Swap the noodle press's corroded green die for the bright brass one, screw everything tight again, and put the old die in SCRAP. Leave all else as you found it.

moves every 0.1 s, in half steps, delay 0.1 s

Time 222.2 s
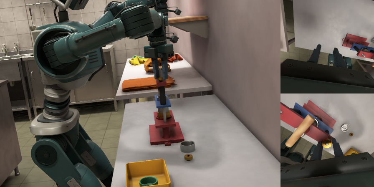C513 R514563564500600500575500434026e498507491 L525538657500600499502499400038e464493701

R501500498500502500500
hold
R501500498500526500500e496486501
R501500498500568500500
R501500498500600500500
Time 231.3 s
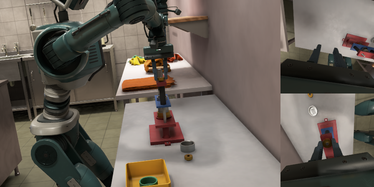C513 R514564564500600501401500517027e495494493 L525538657500600499502499400038e464493701

R501500498498612501500e492474508
R501500498498610501500
R501500498498610501500
R501500498498612501500e489472511
R501500498500612500500
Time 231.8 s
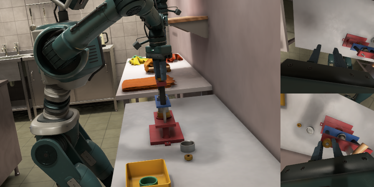C513 R514564564500600501465499594027e492488495 L525538657500600499502499400038e464493701

R501500498500612500500
R503500497498612501500
R503500497498610501500e486466518
R503500495498612499500
R503500495498612499500
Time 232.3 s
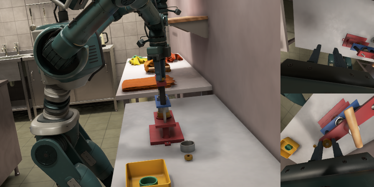C513 R513564564500600501562499578027e489480499 L525538657500600499502499400038e464493701

R503500495498612499500
R503500495498612499500
R503500495498612499500e478462533
R503500495498604499500
R503500495498564501500
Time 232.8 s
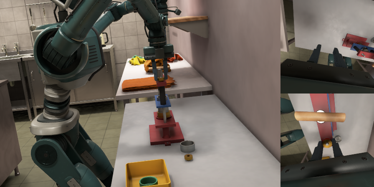C513 R513564564500600501599500488027e484471506 L525538658500600499502499400038e464493701

R503500495498524501500
hold
hold
R503500495498500501510
R503500495498500501508
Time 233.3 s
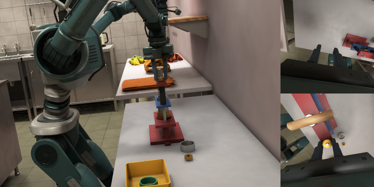C513 R514564564500600501597500478029e484471507 L525538658500600499502499400038e464493701

hold
hold
R498500501500492500500
R498500501500456500500
R500500500500418500500
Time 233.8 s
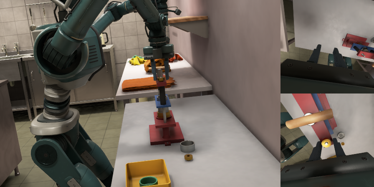C513 R514564564500600500600500491035e484472506 L525538657500600499502499400038e464493701

R500500500500400500500
R501500502500398500500
R501500502500398500500
R500500500500396500500
R500500500500396500500
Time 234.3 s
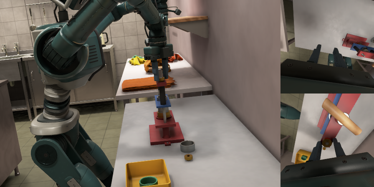C513 R514564564500600500572500569035e488478500 L525538657500600499502499400038e464493701

R500500500500398500500e511524487
R500500500500398500500
R500500500500396500500
R500502500501396502500
R500500500500398500500
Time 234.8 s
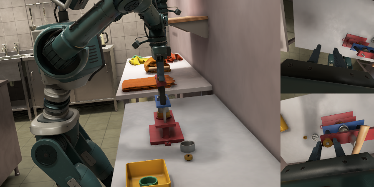C513 R514564564500600500474500597035e492488495 L525538657500600499502499400038e464493701

R500500500500398500500e507518494
R500500500500396500500
R501500502500396500500
R500500500500398500500
R500500500498398501500e507518496
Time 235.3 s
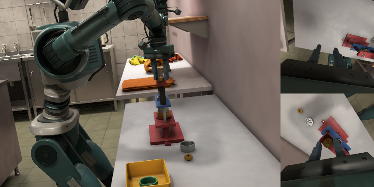C513 R514564564500600500406500534035e495494493 L525538657500600499502499400038e464493701

R500500500500404500500
R498500501501438502500
R500500500
hold
R500500500500500500464
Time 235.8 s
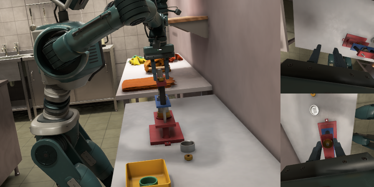C513 R514564564500600500401500488035e495497492 L525538657500600499502499400038e464493701

hold
hold
hold
hold
hold
R502500499499542498500
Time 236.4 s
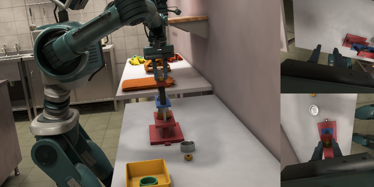C513 R514564564500600500401500488026e495497492 L525538657500600499502499400038e464493701

R502500499499584498500e494478508
R502500499499600498500
R502502501499602498500
R504502499499602498500
R504500499499606498500e491472511
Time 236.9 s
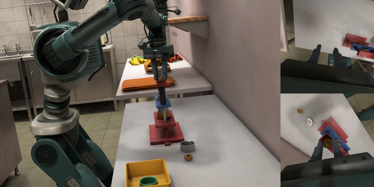C513 R513564564500600501424500566029e494492493 L525538657500600499502499400038e464493701

R504500499500608500500
R504500499500606500500
R504500499498606499500
R503500497498608499500e488470516
R503500497499608498500
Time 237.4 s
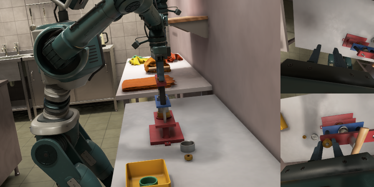C513 R514564564500600501509499600028e492485496 L525538657500600499502499400038e464493701

R501500496499606498500
R499500496498604501500e484468519
R501500498498606501500
R501500498498606499500
R499500498499604498500
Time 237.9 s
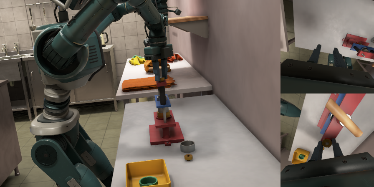C513 R514564564500600500586500551027e488478501 L525538657500600500502500400038e464493701

R500500500500602500500
R500500500500598500500
R502500501500564500500
R502500501500526500500
hold
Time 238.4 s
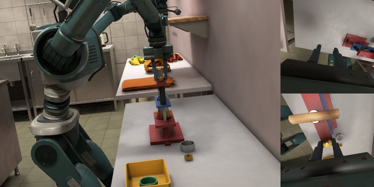C513 R513564564500600500599500490027e485472505 L525538657500600500502500400038e464493701

hold
R502500501500468500500
R502500501500436500500
R502500501500420500500
R502500501500424500510
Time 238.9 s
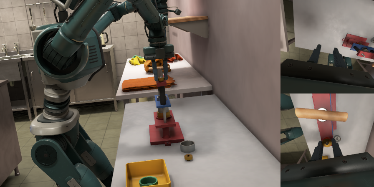C513 R514564564500600500598500519027e486474504 L525538657500600500502500400038e464493701

R501500502500452500508
R500502500500482500500
hold
R498500501501494502500
R498500501501462502500
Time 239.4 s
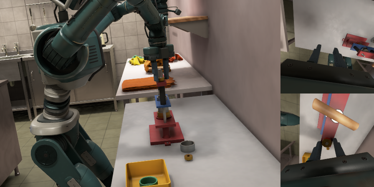C513 R514564564500600500587500549035e488478501 L525538657500600499502499400038e464493701

R500500500500428500500e509516489
R500500500500412500500
R500500500500410500500
R500500500500410500500
R500500500501408502500
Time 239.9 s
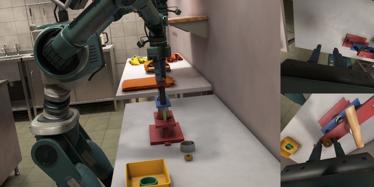C513 R514564564500600500529500596035e491484497 L525538657500600499502499400038e464493701

R500500500501408502500
R501500502500408500500e506516492
R501500502500410500500
R500500500500416500500
R500500500500446500500
